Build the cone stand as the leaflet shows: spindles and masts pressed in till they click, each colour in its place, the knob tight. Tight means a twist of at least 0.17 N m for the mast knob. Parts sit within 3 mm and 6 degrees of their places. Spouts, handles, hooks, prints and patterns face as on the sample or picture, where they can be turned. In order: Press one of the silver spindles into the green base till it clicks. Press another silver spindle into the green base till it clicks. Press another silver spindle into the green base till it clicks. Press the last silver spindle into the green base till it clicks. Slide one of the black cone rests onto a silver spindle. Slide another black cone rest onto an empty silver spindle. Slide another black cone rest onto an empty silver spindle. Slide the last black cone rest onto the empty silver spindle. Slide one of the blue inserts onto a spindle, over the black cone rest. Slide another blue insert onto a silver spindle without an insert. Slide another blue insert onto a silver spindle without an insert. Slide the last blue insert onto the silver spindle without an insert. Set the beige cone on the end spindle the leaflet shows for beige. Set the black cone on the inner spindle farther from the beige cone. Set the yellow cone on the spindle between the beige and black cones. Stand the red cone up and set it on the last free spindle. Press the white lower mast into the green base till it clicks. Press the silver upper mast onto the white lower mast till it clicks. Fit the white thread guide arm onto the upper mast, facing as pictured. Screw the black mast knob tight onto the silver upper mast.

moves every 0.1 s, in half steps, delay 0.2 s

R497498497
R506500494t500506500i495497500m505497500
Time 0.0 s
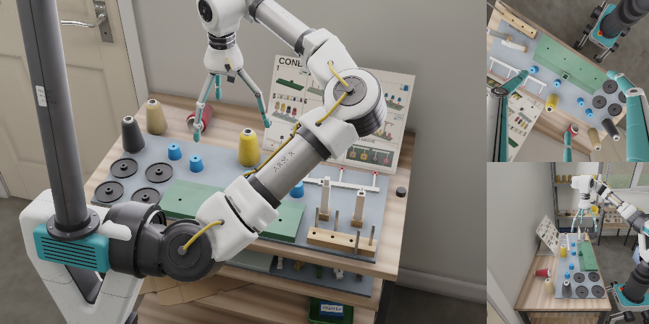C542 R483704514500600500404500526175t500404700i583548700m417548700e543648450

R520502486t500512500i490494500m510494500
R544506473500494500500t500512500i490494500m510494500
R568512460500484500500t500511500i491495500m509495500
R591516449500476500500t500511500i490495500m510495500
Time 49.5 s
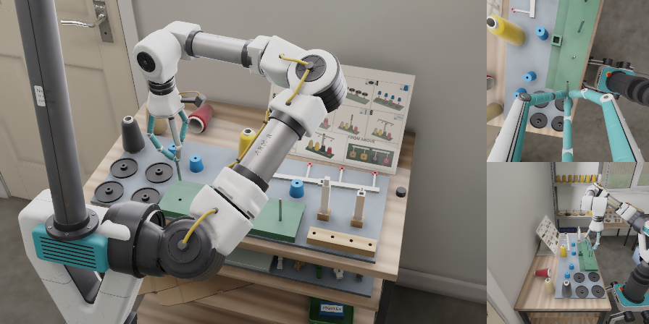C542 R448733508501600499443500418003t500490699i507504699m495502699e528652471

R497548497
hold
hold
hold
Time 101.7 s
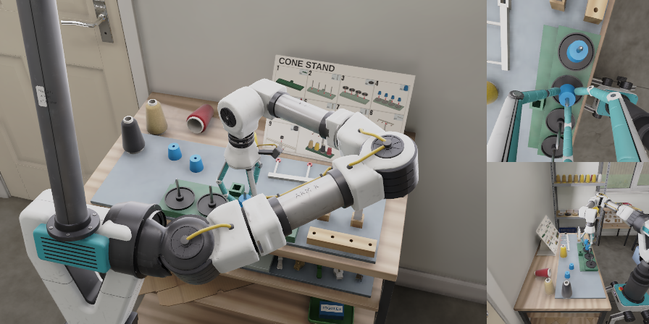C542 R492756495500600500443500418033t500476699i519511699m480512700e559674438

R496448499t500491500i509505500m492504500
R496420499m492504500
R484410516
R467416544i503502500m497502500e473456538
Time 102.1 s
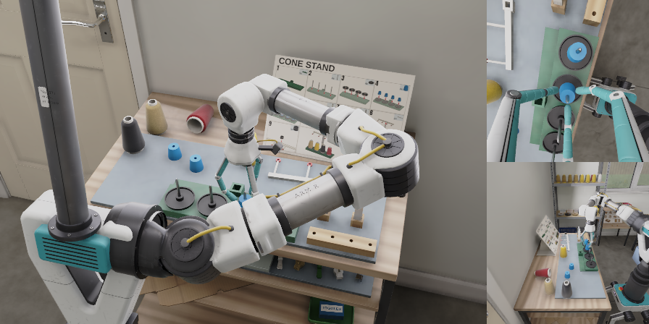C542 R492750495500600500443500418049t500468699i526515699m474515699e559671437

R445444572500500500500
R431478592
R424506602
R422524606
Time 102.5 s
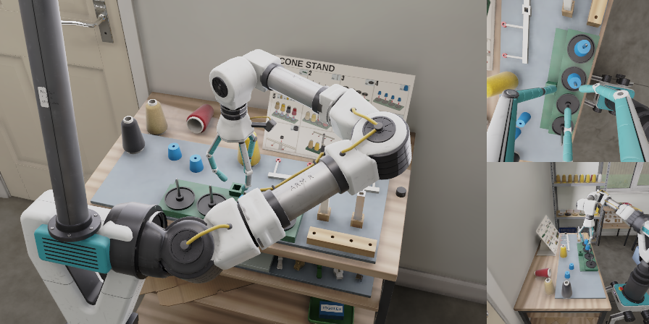C542 R485740504500600500443500418054t500467699i529517699m471517699e552664447

R422532606
R422536606e426506602
R422538606
R424538605
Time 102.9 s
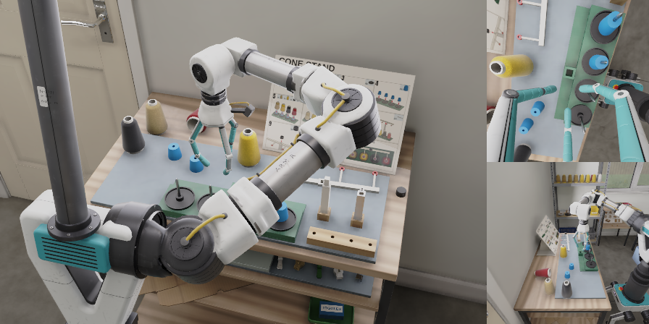C542 R473744521500600499443499418054t500467699i529517699m471517699e541664465

R425542600
R431544592
R442544575
R459542552
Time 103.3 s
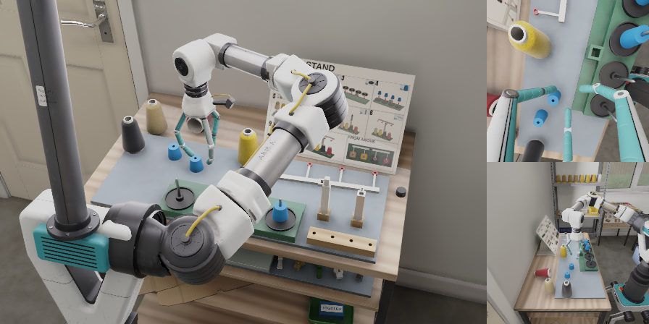C542 R462751538500600499443499418054t500467699i529517699m471517699e528667480

R475532531
hold
hold
hold
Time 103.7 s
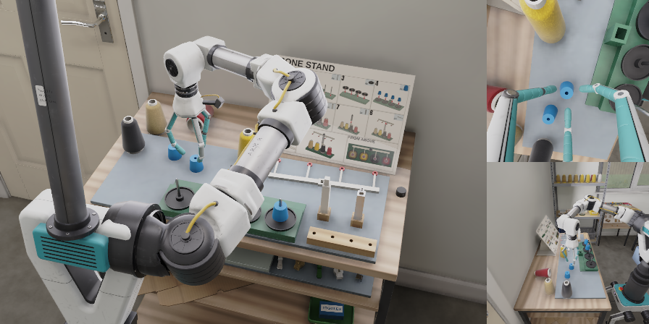C542 R456757545500600499443500418054t500467699i529517699m471517699e521670486

hold
R499516499t500501500i498499500m502499500
R499532499t500504500i497498500m504498500
R499546499i497498500
R499546499t500504500i496498500m504498500
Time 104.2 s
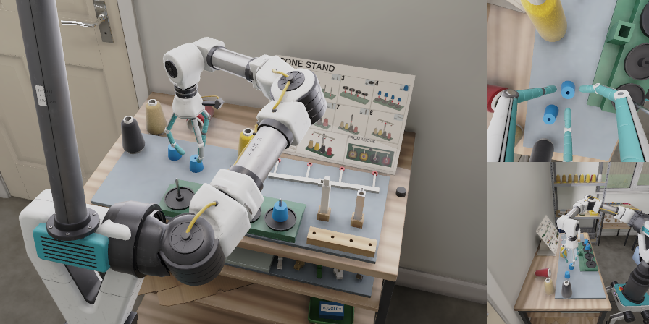C542 R456758545500600500443500418053t500467699i528517699m472516699e522671486

R497532497t500503500i497498500m504498500
R497518497t500503500i497498500m504497500
Rt500503500i497498500m504497500
Rt500503500i497498500m504498500
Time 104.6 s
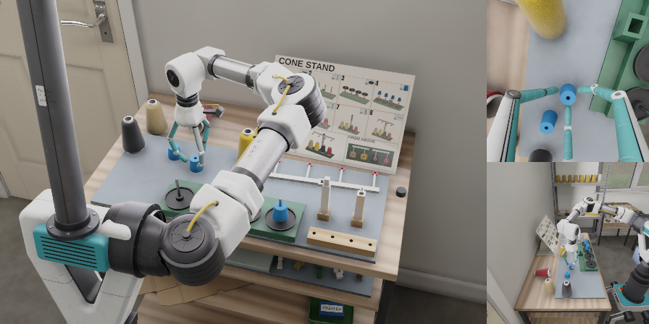C542 R456765545500600500443500418042t500473699i524514699m477514699e522675487

Rt500503500i497498500m504498500
Rt500503500i497498500m504498500
Rt500503501i497498501m504498500
R499496499t500499501i501501500m499500500
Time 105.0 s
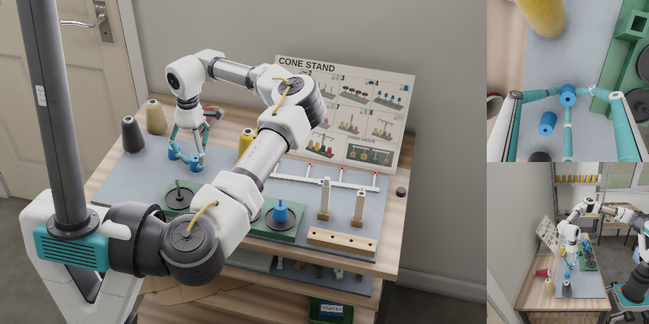C542 R456766545500600500443500418033t500476699i521512699m481511699e522675487

R497482494t500502499i495498498m505497498
R496464487t500507497i490494496m511494496e506476489
R490436465t500510497i486492496m515492495e513460479
R484416442
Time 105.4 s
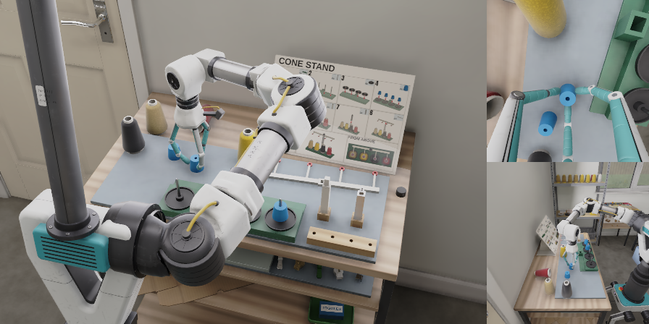C542 R456765545500600500443500418031t500477699i520511699m482510699e522674486

R479406417i487493496m512492496
R476404402
R473404391
R473408385m512493496
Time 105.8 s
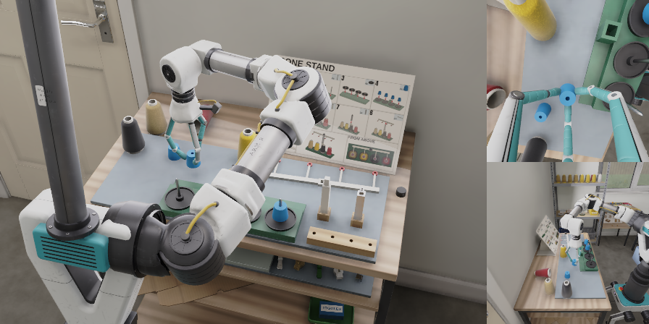C542 R454753536500600500443500418029t500478699i519511699m484509699e525665481

R473420385
R473440388
R479474414e514476475
R484504442
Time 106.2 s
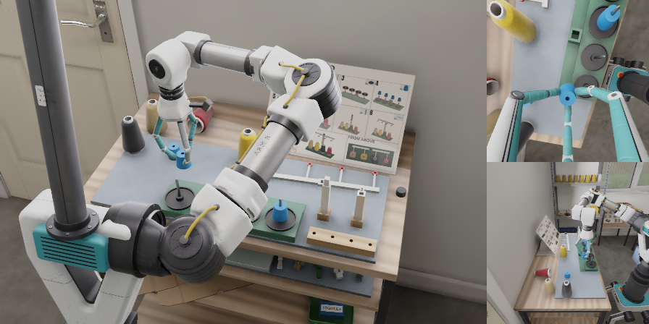C542 R450739518500600501443501418029t500478699i519511699m484509699e528657474

R492516472
R496512487
hold
hold
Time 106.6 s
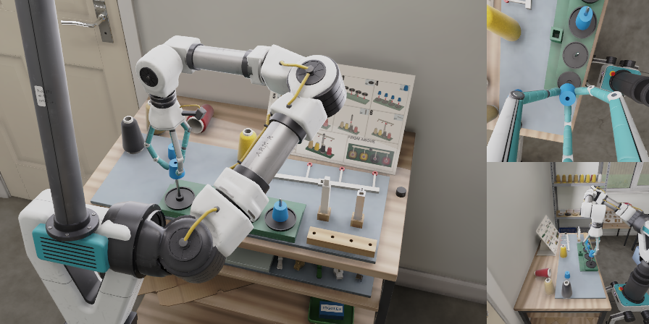C542 R448738509500600500443500418029t500478699i519511699m484509699e529655473

hold
hold
R494510500
R493522499
R493538499
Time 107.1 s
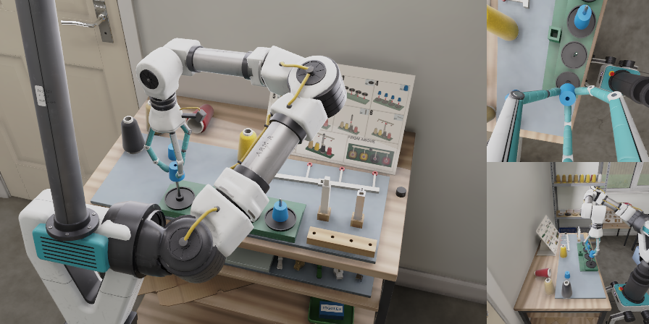C542 R448739508500600500443500418029t500478699i519511699m484509699e529655473

R496550499
R496562499
R497572500
R497566497
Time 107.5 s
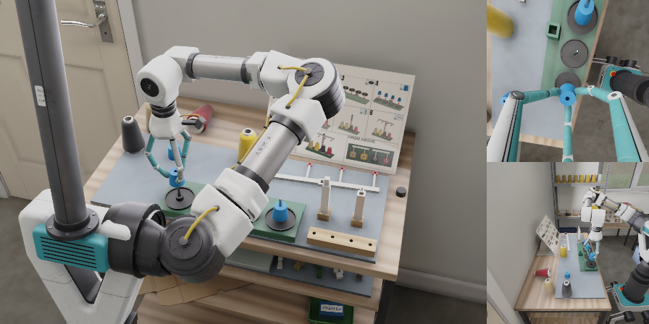C542 R448746508500600500443500418029t500478699i519511699m484509699e529659475

R499552499
R497530497
hold
hold
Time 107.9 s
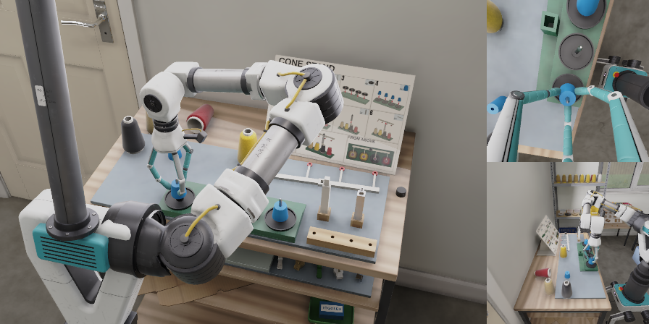C542 R448756508500600500443500418029t500478699i519511699m484509699e528663478

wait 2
Rt500506499i490494497m509494497
Rt500502499i497498499m503498499
Rt500499500i501500500m499500500
R499492499t500499500i501501500m499501500
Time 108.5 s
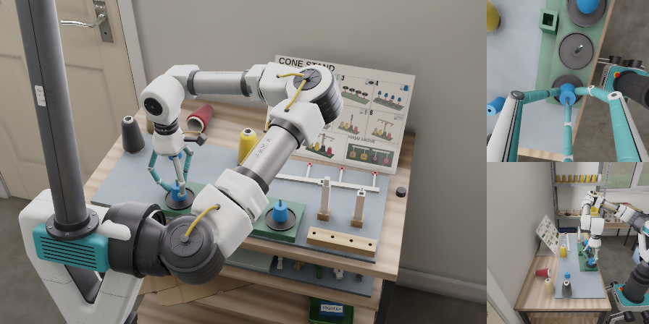C542 R448756508500600500443500418030t500477699i519511699m484509699e528664478

R499480499t500498500i501501500m499501500
R499462499t500498500i502501500m498501500
R497434500t500495500i505503500m494504500e504468482
R496412507t500492500i507504500m490506500
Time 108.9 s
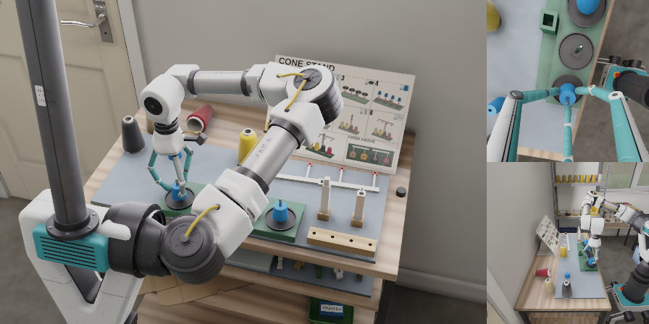C542 R448755508500600500443500418034t500475699i521512699m482510699e529663477

R491412537i506504500
R486430571m495503500
R482468603
R477500622t500500501
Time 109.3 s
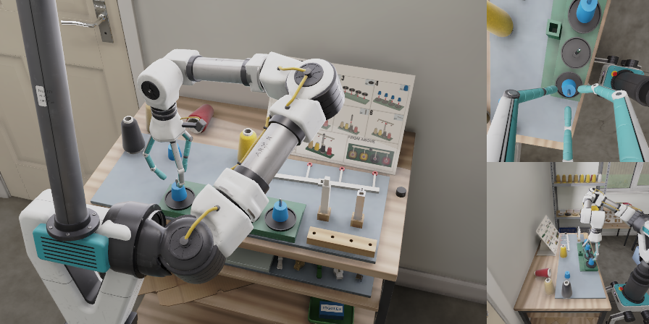C542 R447743511500600500443500418052t500467699i528516699m472516699e527657476

R477526627
R477538627
R477544627
R477546624
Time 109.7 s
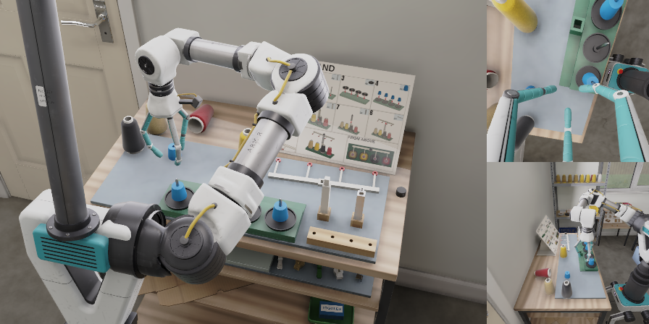C542 R444742530500600499443499418053t500467700i529517699m472516699e518661485

R480550616e433546549
R482552603e438544542
R486550576
R490542549
